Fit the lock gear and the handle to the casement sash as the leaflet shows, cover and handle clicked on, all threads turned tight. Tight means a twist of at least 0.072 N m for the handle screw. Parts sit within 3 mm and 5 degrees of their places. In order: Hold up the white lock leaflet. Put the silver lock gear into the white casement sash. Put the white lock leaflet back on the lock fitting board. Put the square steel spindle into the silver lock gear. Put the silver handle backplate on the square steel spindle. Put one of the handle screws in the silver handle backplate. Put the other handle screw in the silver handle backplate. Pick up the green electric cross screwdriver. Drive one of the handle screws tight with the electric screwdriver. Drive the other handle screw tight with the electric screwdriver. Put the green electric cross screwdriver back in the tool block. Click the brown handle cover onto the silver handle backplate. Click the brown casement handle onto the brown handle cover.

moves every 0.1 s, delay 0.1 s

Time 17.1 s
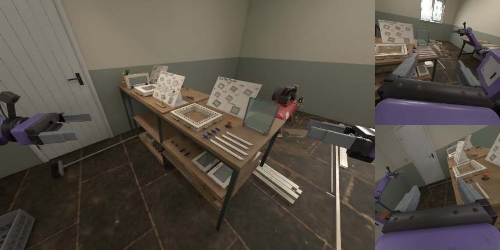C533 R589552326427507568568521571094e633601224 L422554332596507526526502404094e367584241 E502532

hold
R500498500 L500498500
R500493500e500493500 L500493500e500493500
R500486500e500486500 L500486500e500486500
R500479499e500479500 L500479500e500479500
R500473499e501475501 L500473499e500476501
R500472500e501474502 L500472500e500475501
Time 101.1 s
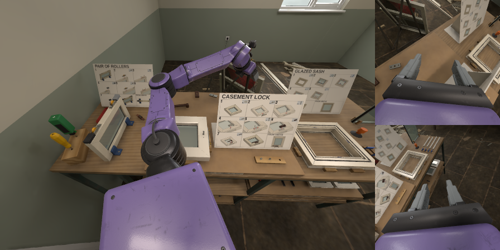C549 R628562221570561537547500412044e558536123 L585589416559566546561500421077e476574362 E572549

L474529550502490498500
L474533547502490499500
L474537545501490499500
L474540542501490499500
L474542539502490498500
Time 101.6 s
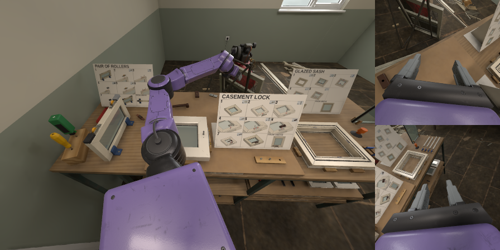C549 R628562221570561537547500412044e558536123 L572605441552563557574500433080e474576362 E572549

L475544536502490498500
L475547533502490499500
L477549531502491499500
Re500500500 L479551529502491499500e516512502
L481551527502491499500
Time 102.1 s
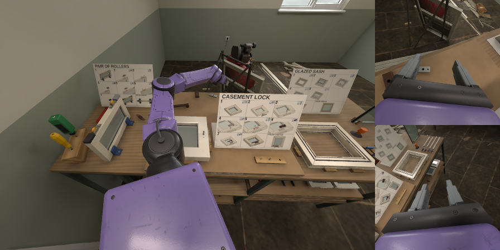C549 R628562221570561537547500412044e558536123 L560626458544561567584500445080e478579362 E572549

L485548521501492499500
L490541516501494499500
L495530509501496500500
L498519503
L500509500
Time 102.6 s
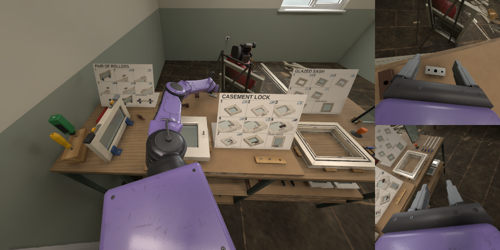C549 R628562221570561537547500412044e558536123 L554645466537559572589500454080e487585362 E572549

hold
hold
hold
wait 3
L501502499
L501505499500500499500
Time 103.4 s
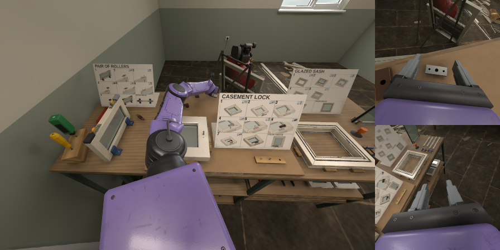C549 R628562221570561537547500412044e558536123 L554647466537559572589500454080e488586362 E572549

L502511498
L502515498
L502518498500499500500
L501516499
L500512499
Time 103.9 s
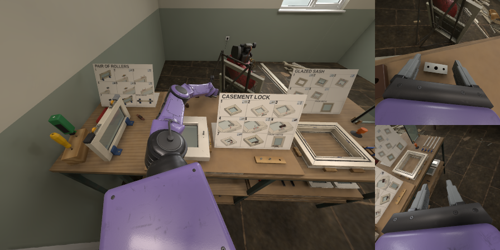C549 R628562221570561537547500412044e558536123 L555653465537559572589499455080e491588362 E572549

L500507500
hold
hold
hold
L500500500500500500460
L500500500500500500460
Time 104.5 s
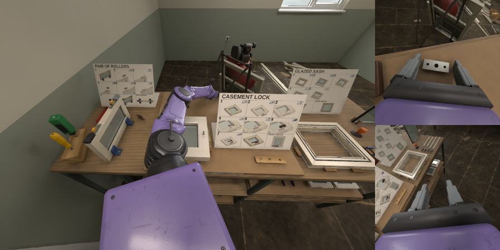C549 R628562221570561537547500412044e558536123 L555655465537559572589500455080e492589362 E572549

L500500499500500500460
L500500499500500500490
L500500500500500500490
L500500500500500500490
hold
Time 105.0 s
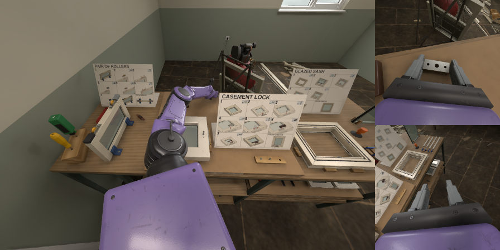C549 R628562221570561537547500412044e558536123 L555655465537559572589500455064e492589362 E572549

hold
hold
hold
L499495500
L499488499
L498475497
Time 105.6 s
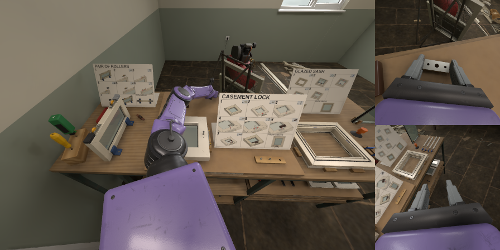C549 R628562221570561537547500412044e558536123 L555654465536559572589500455064e490588362 E572549

L498464493
L496453490
L495447486
L494444483
L492445481
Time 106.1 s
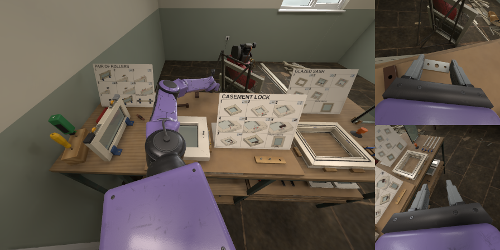C549 R629562221570561537547500412044e558536123 L553633460536559572589500455064e476580362 E572549

L491447478
L490448475
L489450470
Re500500500 L487453467e469493489
L487457466
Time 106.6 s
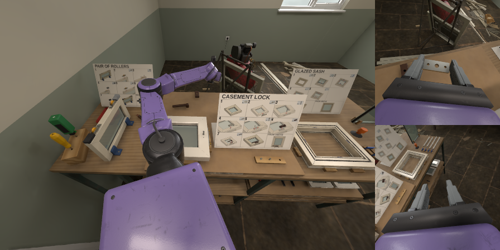C549 R629562221570561537547500412044e558536123 L549612449537558572589500455064e463577359 E572549

L488462467
L491470474
L494479483
L497488492
hold
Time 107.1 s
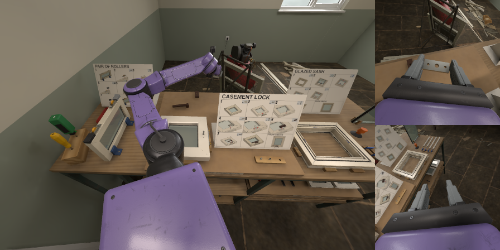C549 R629562221570561537547500412044e558536123 L544597437537559572589500455064e453575354 E572549

hold
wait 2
B500500501
B500500506
B500500517
B500500529
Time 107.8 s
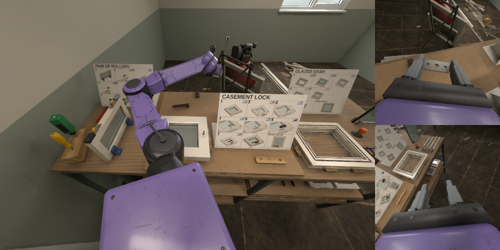C549 R628562221570561537547500412044e559536124 L544596437537559572589500455064e451575354 E572549

L498500501 B500500541
R499500502 B500500551
L497500501 B500500560
B500500567
R500499500 B500500572
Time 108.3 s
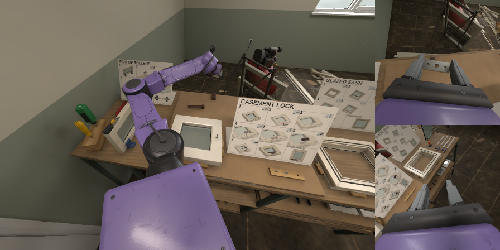C549 R628562221570561537547500412044e558536123 L543596437537559572589500455064e452575354 E572549

B500500576
B500500578
R499500500 L499500500 B500500579
B500500577
B500500573
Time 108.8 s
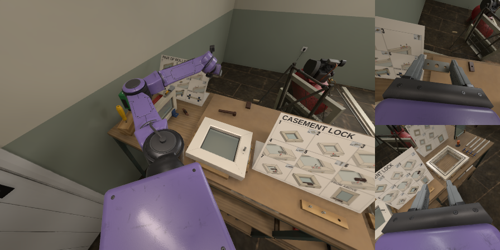C549 R628562221570561537547500412044e561536125 L543597437537559572589500455064e448575353 E572549

L500499499 B500500566
B500500559
B500500551
L501499499 B500500541
L501499499 B500500529
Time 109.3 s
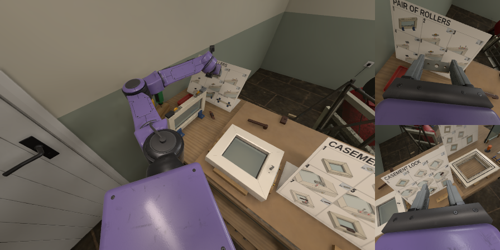C549 R628562221570561537547500412044e560536124 L543597437537559572589499455064e450575353 E572549

R500500498 L502499499 B500500517
R501500497 L503499498
hold
hold
hold
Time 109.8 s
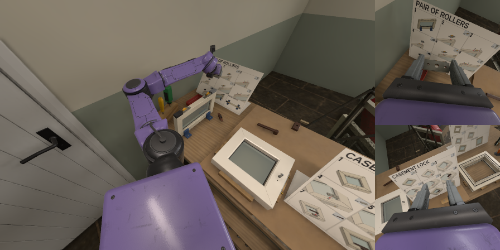C549 R629562221570561537547500412044e558536123 L544596437537559572589500455064e452575354 E572549

hold
hold
E490500
E466500
E433501
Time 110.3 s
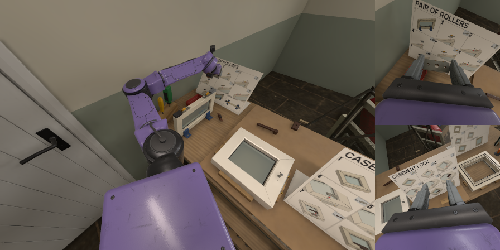C549 R629562223569561539549500413044e561536124 L540597438535559573590500457064e450575353 E570549

E400501
E374500
E359500
E356500
E366500
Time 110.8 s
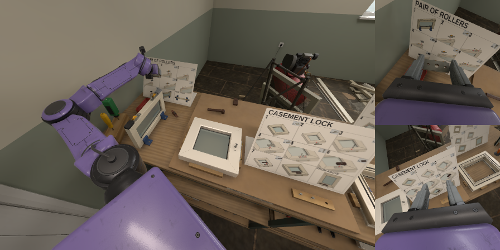C550 R611561295536561570589500455044e609536175 L418596425489559580599500514064e390575304 E537549

E388500
E420500
hold
hold
hold
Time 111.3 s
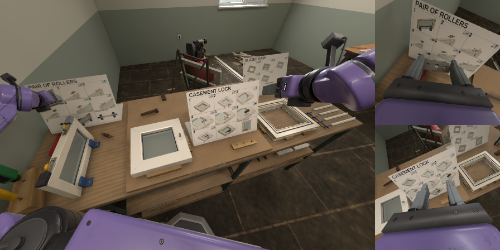C550 R567562339498561579600500502044e623536232 L336596362452559565581500559064e368575243 E509549

hold
hold
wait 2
R500508501e503505504 L508501500500502500500
R500518502499501500497e506511509 L517503500500506500500
R501534505498502500500e509519516 L532505500500511500500
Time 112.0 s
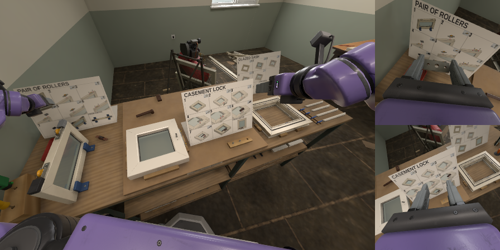C550 R566562340497561579600500504044e623536234 L335597360452559565580500560064e368575241 E508549

R501547507498502500500e509523521 L545508500500515500500
R501557509498503500497e507520522 L555509500500519500500
R500561510498503500493 L559510499500521500500
R500562510497503500500 L561510498500522500500
R499563509497503500497 L562510498500522499500
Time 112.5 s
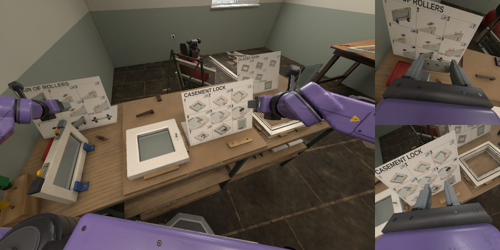C550 R566587344501564577600500499034e625545245 L358601360471558576593500536064e368576234 E508549

R499563507497503500500 L562509499500522499500
R500564506497503501500 L563509499500522499500
R500564504497503501500 L563509498500521500500
R501564503497503500500 L563508497500521500500e501498503
R500564502498503500500 L563508497500522500500
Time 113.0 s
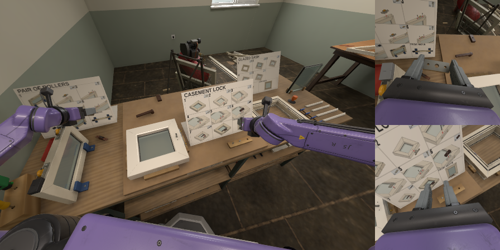C550 R565616348504568573600500494031e623551258 L387605359498558581600500502064e369577233 E508549

R500562502498503500497 L562508497500522500500
R500556501498502500500 L562508497500522500500
R501548500498502500500 L562509497500522500500
R501534500 L563509496500522499500
R501520500 L563509495500522499500
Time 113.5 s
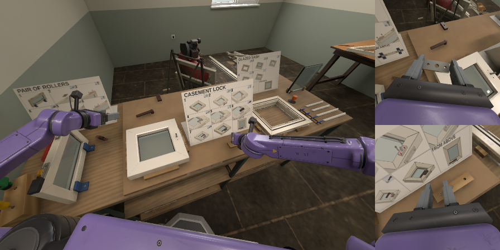C550 R566642348507571570599500490028e619559269 L415609358525559577595500468064e368577239 E508549

R501508500 L562509495500521500500
L561509495500521500500
L561510495500521500500
R500500500 L560511494500522500500
L560512494500522500500
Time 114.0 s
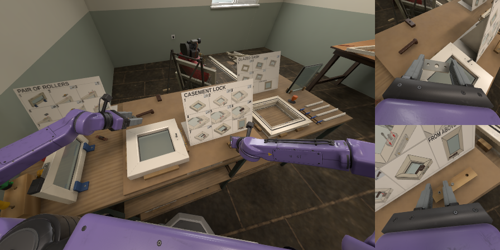C550 R566646348508571570599500490028e619561270 L444614356550559564579500438064e369578254 E508549

L559512494500521500500
L559514494500521500500
L558516494500521500500
Re500501500 L556519494500521499500e518508543
L552521494500520499500
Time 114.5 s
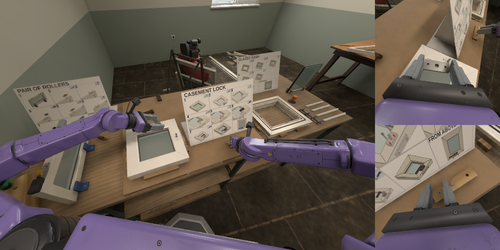C550 R566646348508571570599500490028e619561270 L472620353568559543553500415064e375578274 E508549

L543524495500517499500
L532523496501513500500
L518519497500508500500
L507514499
L501507500
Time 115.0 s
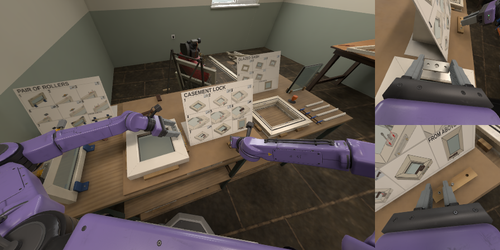C550 R566646348507571570599500490028e619561269 L488630351576559527533500406064e381583285 E508549

hold
hold
hold
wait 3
L500502500
L500505500
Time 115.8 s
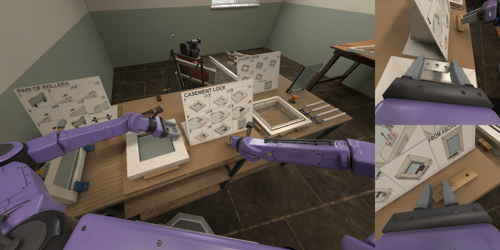C550 R566646348508571570599500490028e619561269 L488632351577559526533499406064e381583285 E508549

L500509499
L500512499501500500500
L500514499
L500515500
L499512500
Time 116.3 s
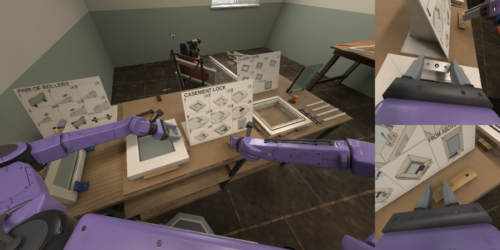C550 R566646348507571570599500490028e619561269 L488637351577558527533500406064e382585285 E508549

L499508500
L500504500
hold
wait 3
L500500500
L500501500
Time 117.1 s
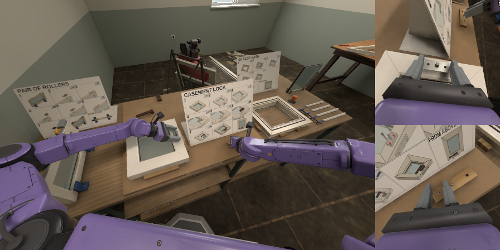C550 R566646348507571570599500490028e619561269 L488640351577558527533500406064e382585286 E508549

L500503500499500500500
L500504499
L500503499
L500502500
hold
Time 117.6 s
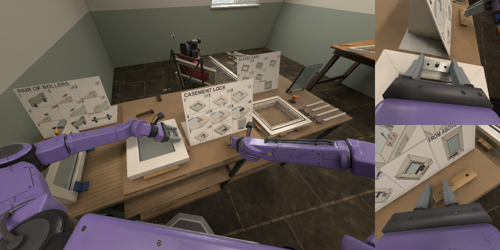C550 R566646348507571570599500490028e619561270 L488641351577559527533500406064e382586286 E508549

L500502500500501500516
hold
hold
hold
hold
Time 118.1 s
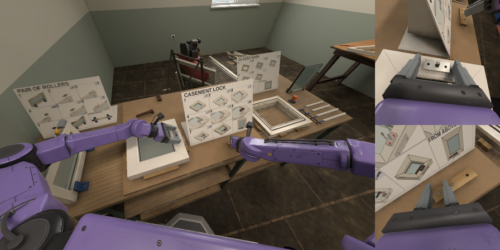C550 R566646348507571570599500490028e619561269 L488641351577559526532500405080e383586286 E508549

hold
R500503500 L500495500
R500507500 L499489500500499500500
R500512500 L497480500500498500500
R500514500 L494473500500495500500
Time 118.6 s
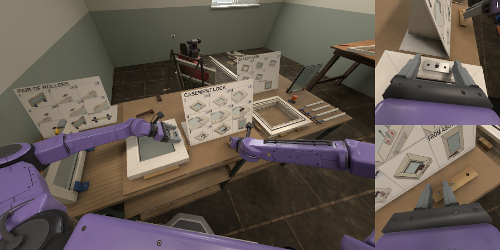C550 R566648348508571570599500490028e619562270 L488638351577559527533499406080e382585285 E508549

R500513500500500501500 L487469502499490501500
R500509500 L481468503499485502500
L475468505499481502500
R500502499500500500472 L472469506499479502500
L470470508499478502500
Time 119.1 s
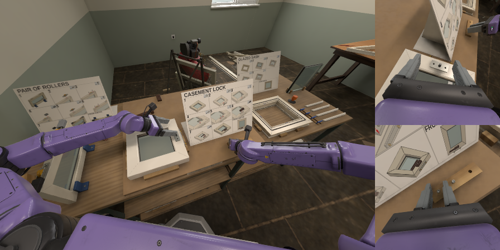C550 R566652348507571570599501490027e619564271 L478623353567561543555500416080e376579277 E508549

L469471509498478502500
L468472509498478502500
L467472509498478501497
L467473508498478501500
L466474507498478502500
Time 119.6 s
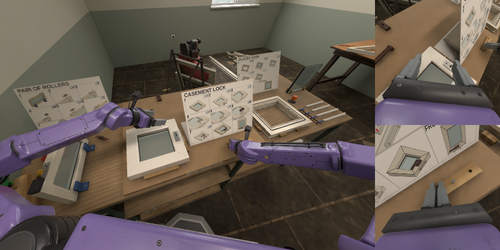C550 R566652348507571570599500490008e619564271 L463610356546563562580499441077e373576269 E508549

L465475506498478502500
L463475506498478502500
L462476504498478501500
L462477503497478501500
L461479501497478501500
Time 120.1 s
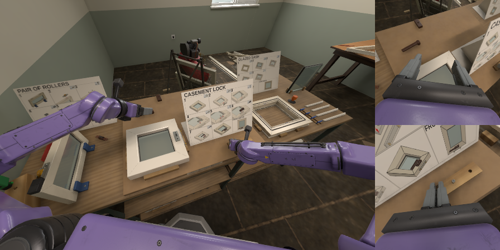C550 R566652348507571570599500490008e619564271 L446598359521566572596499472077e371574265 E508549

L460481499497478501500
L460483497497478501500
L459484495497478501500
L458487493497478501500
L457489491497478500497
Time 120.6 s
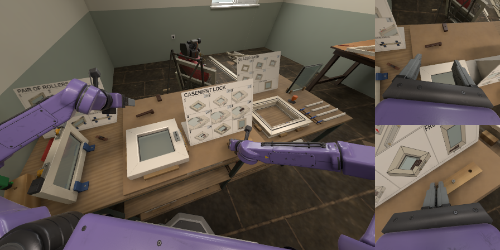C550 R566652348507571570599500490008e619564271 L427590357495569572600499507077e371574262 E508549

L458491489497478500500
L458493487497478500500
L458496485497478500500
L458498483497478500500
L459500481497478500500
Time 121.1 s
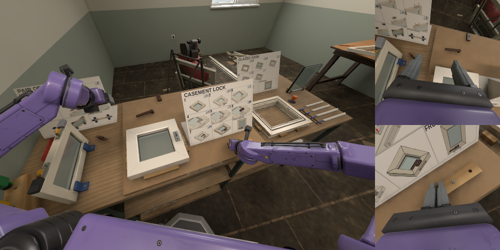C550 R566652348507571570599500490008e619564271 L407587351472571564591499541074e369575257 E508549

L460502479497478499500
L461505478497478499500
Re500501500 L462506477497478499500e498501486
L463508476497478499500
L464510474497478499500
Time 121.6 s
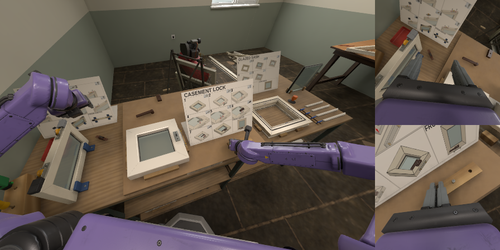C550 R566652348507571570599500490008e619565271 L389589341453574548571499571074e368577251 E508549

L465511474497478499500
L465512473497479498500
L466513473497478498500
L467514473498478498500
L468514473498478498500
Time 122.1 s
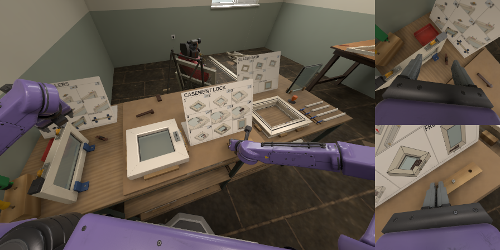C550 R566652348507571570599500490008e619565271 L373594328442577527542499591074e368579243 E508549

L469515472498478498500
L469515472498478498500
L470515473499478498500
L470516473499478498500
L470516473500478498500
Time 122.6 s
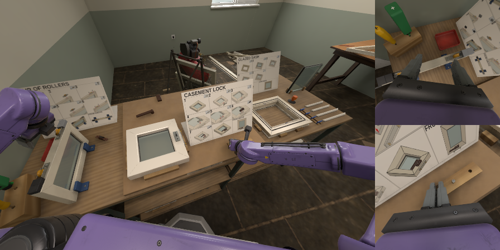C550 R566652348507571570599500490008e619565271 L358601316439579505508500600074e369579235 E508549

L470516473500478498500
L470516473500478498500
L470516474500479498500e501496489
L470515475500479498500e502497491
L470515476500479498500e501499494
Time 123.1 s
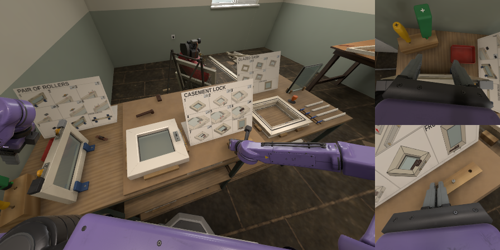C550 R566652348507571570599500490008e619564271 L346607304443581486476500597074e369579230 E508549

Re498497502 L470515477501479498500e501503496
L471515479501482499500e501504497
L474513482501486499500e501506498
R500500500 L481510487500491499500
L488506491
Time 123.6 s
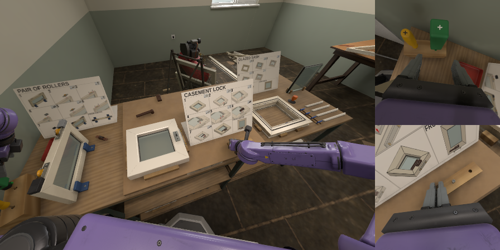C550 R566652348507571570599500490008e619564272 L333614295452583472449500586074e370580228 E508549

L495503496
hold
hold
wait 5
R500500501
hold
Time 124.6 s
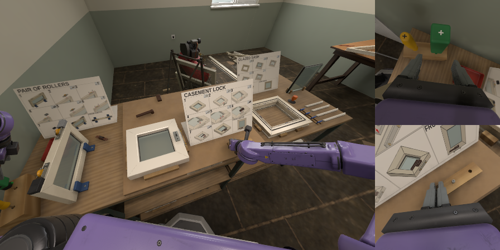C550 R566652349507571570599500490008e618564272 L330616293453583470448501585074e370581227 E508549

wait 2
R500498500
R500496500
R500493500
R500490500
R500484500
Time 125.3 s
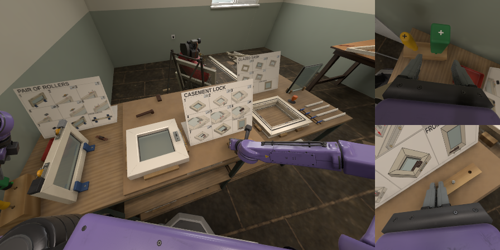C550 R566651349507571570599500490008e619563271 L330616293453583470448501585074e370581227 E508549

R498478500
R492470501500499500500
R484463502500497500500
R473459504500495500500
R463458505500494500500
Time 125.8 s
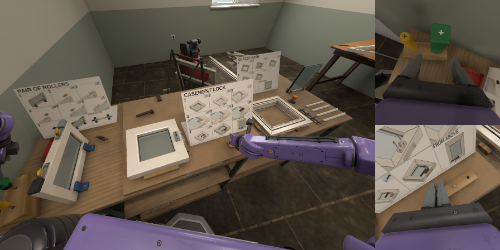C550 R562638349505571571600501492008e618555269 L330616293453583470448501585074e370581227 E508549

R455459505500493500500
R451460506500492500500
R449463506500492500500
R447467506500492500500
R446470506500493500500
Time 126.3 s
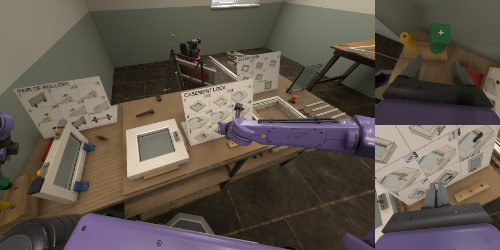C550 R541619352498571571600500503008e607545275 L330616293453583470448501585074e370581227 E508549

R444474507500493500500
R442478507500492501500
R440483507500492501500
R439491507500492501500
R440500507500492501500
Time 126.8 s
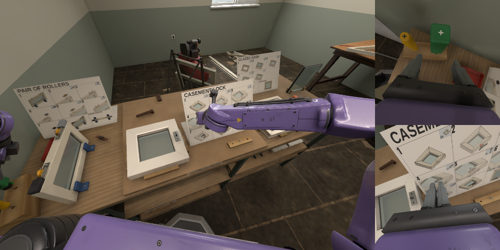C550 R514609355489571570599500515008e589541284 L330616293453583471448501585074e370581227 E508549

R442512507501492501500
R447524506501492501500
R455536505501493500500
R464544504500493500500
R475546502500494501500
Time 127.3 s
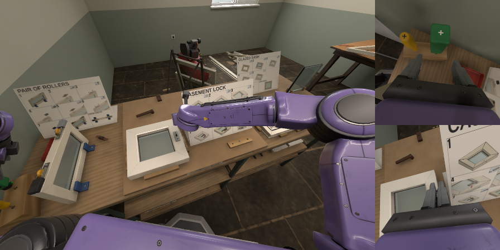C550 R489618358481571568596500527008e572550293 L330616293453583471448501585074e370581227 E508549

R485542501500495501500
R493531501
R498519500501498500500
R500509500
hold
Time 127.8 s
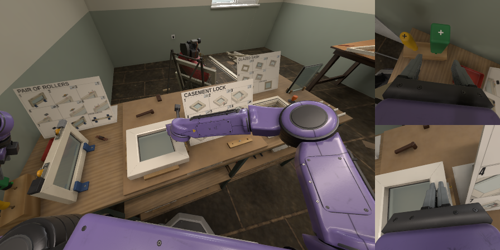C550 R483633358477571567595501532008e568558297 L330616293453583471448501585074e370581227 E508549

hold
hold
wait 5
R501501499
R501503499
R502505498
